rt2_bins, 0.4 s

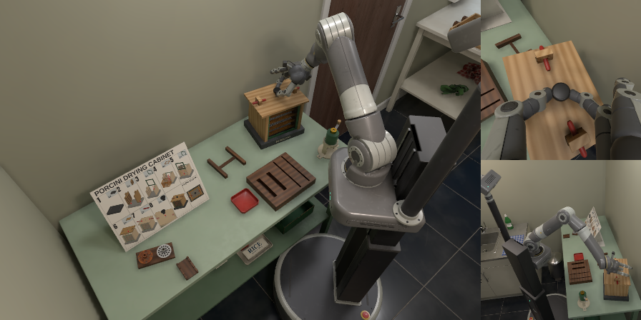R 368 -559 272, 61 0 -79, 15 -98 11, 26, tips 0 -26 175, 30 106 172, 0 23 177, -30 96 176. Base. Camera 372 781 1357, 9 -63 -77, -99 -12 -1

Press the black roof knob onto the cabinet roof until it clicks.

0 128 128 120 130 125 128 236 128 128 128 128 128 128 128 128 128 128 128 128 128 128 128
